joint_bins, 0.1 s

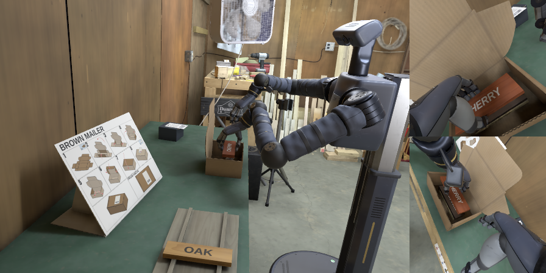R joints 71 63 -66 121 74 -71 22, 480 -208 173, -8 -6 -99, 82 56 -10, 96, tips 15 -12 123, 21 106 124, 4 106 125, -13 107 121, -28 104 102. L joints 56 14 -67 105 20 -100 72, 526 -10 95, 3 0 -100, -100 -5 -3, 48, tips 14 -15 124, 21 -78 125, 4 -78 125, -12 -78 122, -28 -88 110. Torso joints 692. Base. Camera 417 1315 579, 16 -94 -31, -98 -19 6

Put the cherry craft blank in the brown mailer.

128 128 128 128 128 128 128 255 128 128 128 128 128 128 128 128 128 128 128 128 128 128 128 126 129 124 126 126 133 130 89 128 128 128 128 128 128 128 128 128 128 128 128 128 128 128 128 128 128 128
